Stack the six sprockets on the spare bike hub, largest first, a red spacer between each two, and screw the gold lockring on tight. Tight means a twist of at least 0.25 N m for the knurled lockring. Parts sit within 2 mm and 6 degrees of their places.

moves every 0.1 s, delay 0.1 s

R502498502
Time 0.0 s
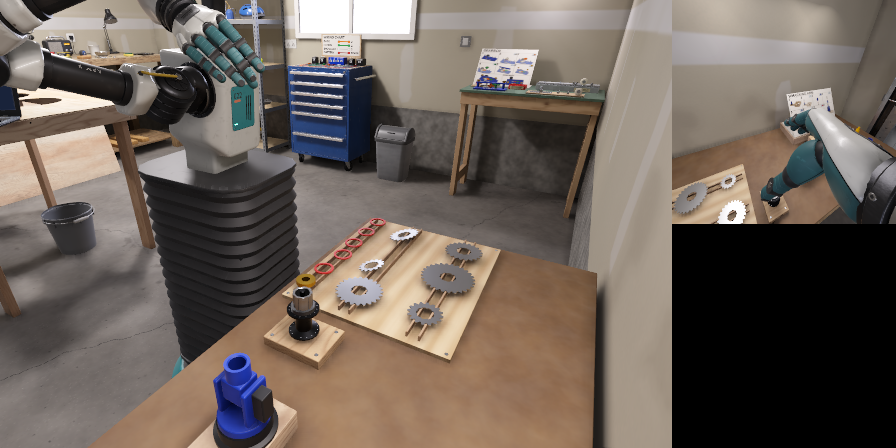C527 R470518410564577494523473406096t515488623i521606624m504606625r487607622l472604602e359509419

R502495502e501501497
R502488503e499490501
R501478503e495474506
R501470503e494463510
R502466503e493454515
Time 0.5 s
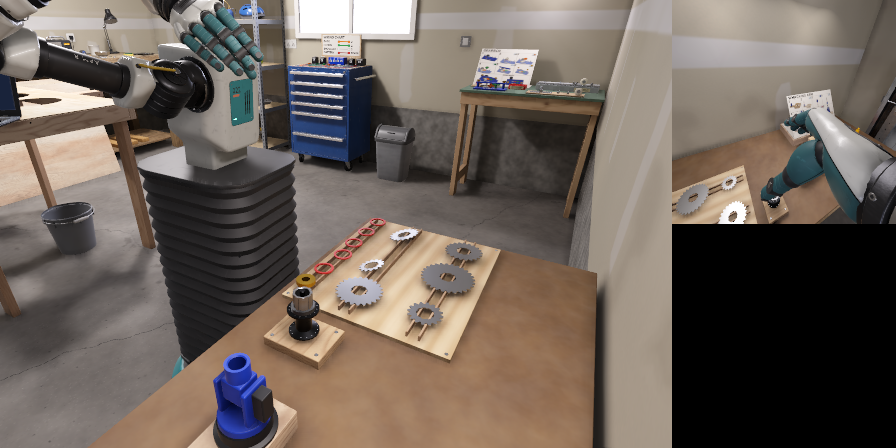C527 R469511410564577494523473407096t515488623i521606624m504606625r487607622l472604602e357499422

R503469502e495458512
R503473502e498468505
R504477501e499475500
R504480500e500478497
R504486500e502487492
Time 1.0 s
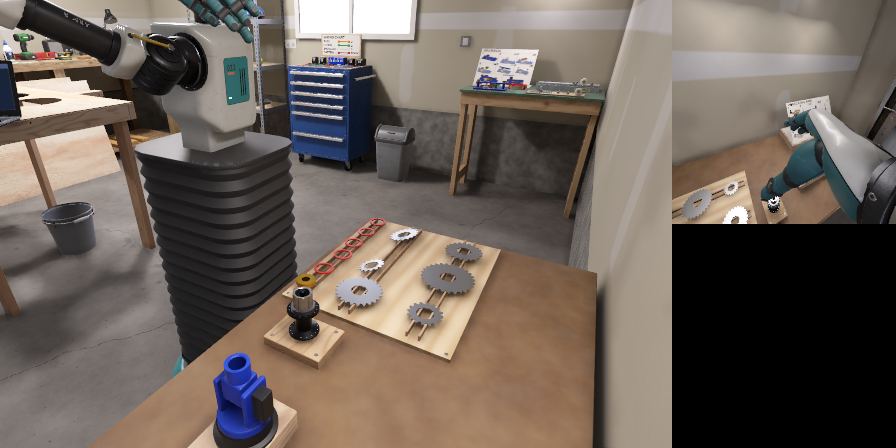C527 R470499410564577494523473406096t515488623i521606624m504606625r487607622l472604602e356480427

hold
hold
hold
hold
hold
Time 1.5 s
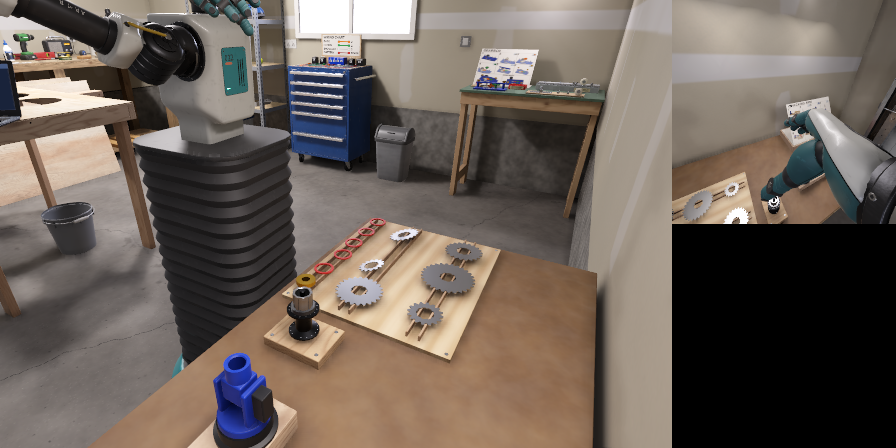C527 R470498410564577494523473406096t515488623i521606624m504606625r487607622l472604602e356478426

B500500501
B504505509
B511515526
B518525544
B522531555
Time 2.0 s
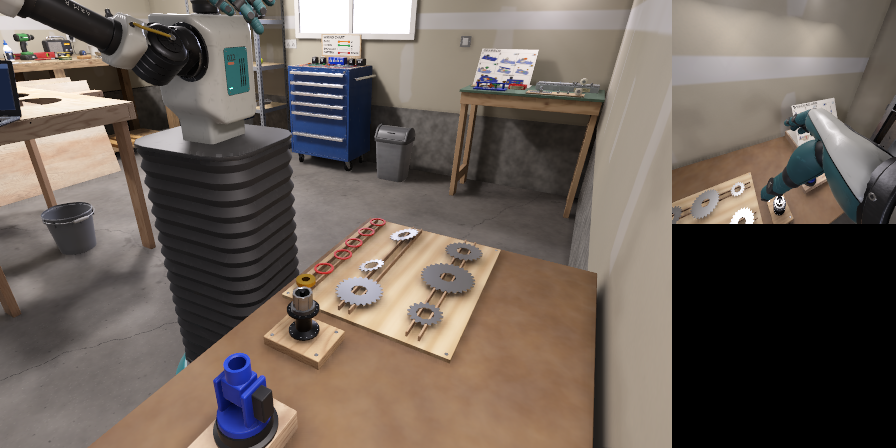C527 R481498416564576498529473408096t515488623i521606624m504606625r487607622l472604602e369476426

B523533557
B520529550
B514520535
B506508515
hold
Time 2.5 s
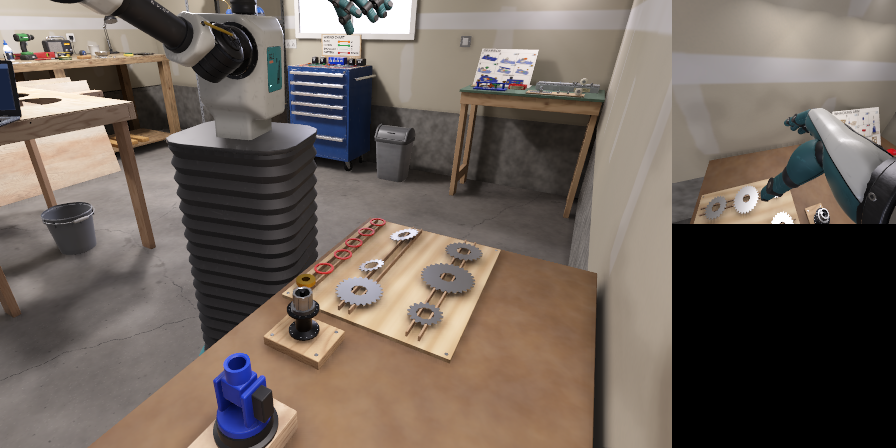C527 R514498435563578507543473414096t515488623i521606624m504606625r487607622l472604602e396478425

hold
hold
hold
hold
hold
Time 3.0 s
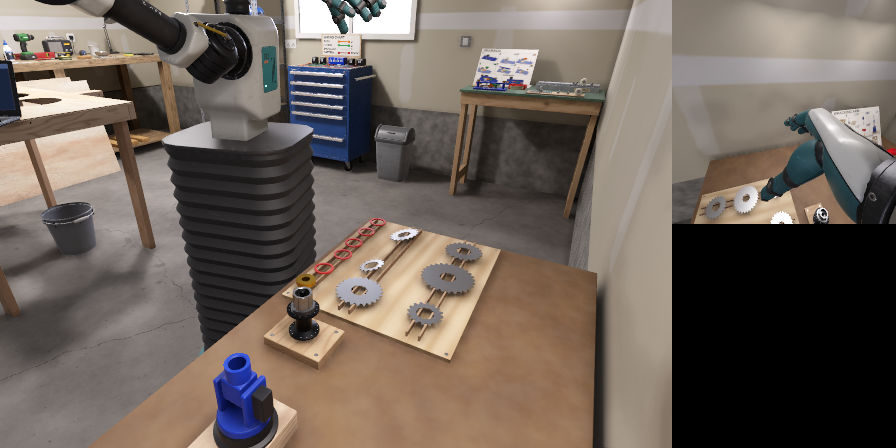C527 R511498433564577507542473414096t515488623i521606624m504606625r487607622l472604602e397478425

hold
hold
hold
hold
hold
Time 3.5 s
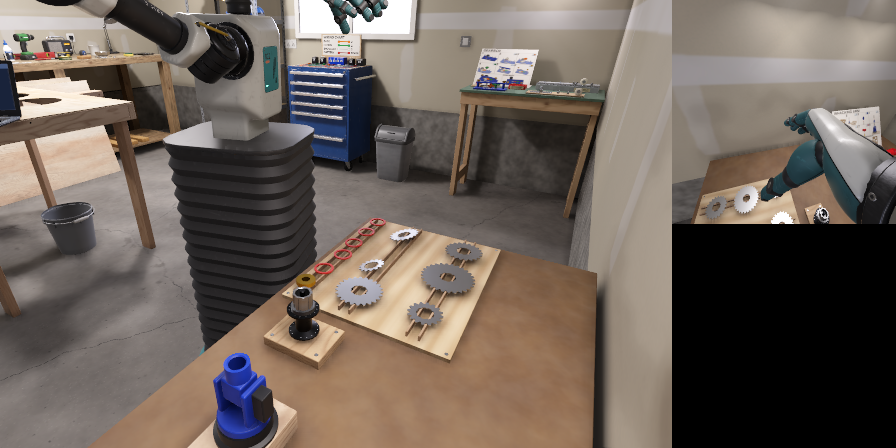C527 R511498433564577508542473413096t515488623i521606624m504606625r487607622l472604602e397478424

R503499504501500500500
R504500506503499500500
R506500510505497499500
R508500514508496498500
R510501519512494497500
